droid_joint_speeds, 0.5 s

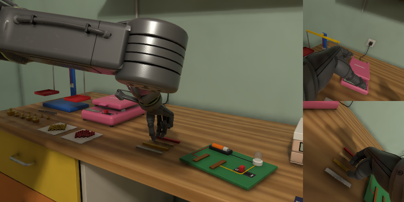R joints 70 74 -90 118 44 -54 59, 489 -309 41, -2 -2 -100, 100 0 -2, 21, tips 13 22 104, 20 55 105, 5 56 105, -9 34 55, -18 32 50. L joints 93 48 -97 136 23 -74 155, 508 57 238, 48 -69 -55, -83 -56 -2, 81, tips 13 10 103, 18 -89 104, 3 -89 105, -11 -90 102, -24 -88 86. Torso joints 658. Camera -146 -717 326, 81 54 -23, 56 -83 1

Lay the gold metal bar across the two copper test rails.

[-0.06, -0.05, -0.02, -0.06, -0.07, 0.08, 0.04, 0.74, 0.000, 0.000, 0.000, 0.000, 0.000, 0.000, 0.000, -0.002, 0.000, 0.000, 0.000, 0.000, 0.000, 0.000, 0.000, 0.00, 0.00, 0.00, 0.00, 0.00, 0.00, 0.00, 0.00, 0.000, 0.000, 0.000, 0.000, 0.000, 0.000, 0.000, 0.000, 0.000, 0.000, 0.000, 0.000, 0.000, 0.000, 0.000, 0.000]
